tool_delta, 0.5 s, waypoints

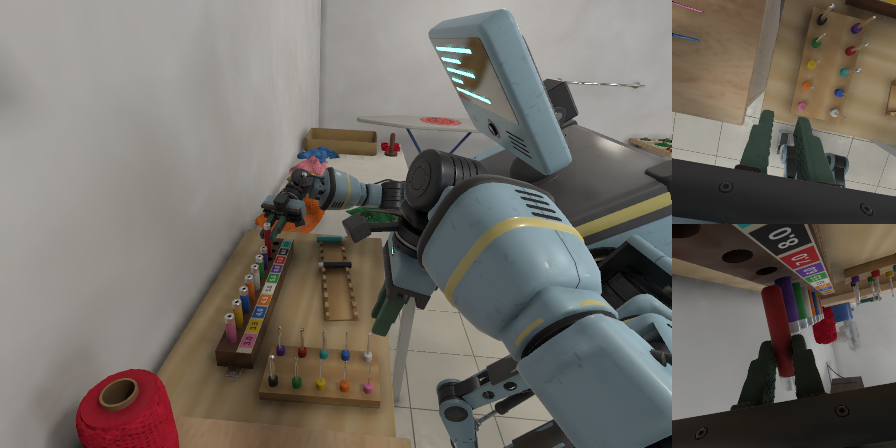R -156 455 827, -31 34 -89, 94 -1 -33, 16. L 76 342 391, -26 97 1, 7 1 100, 21. Base. Camera 567, 2 45 89, 100 -4 0

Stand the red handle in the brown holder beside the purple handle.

R509501506500500500484 L500500500 B500500500
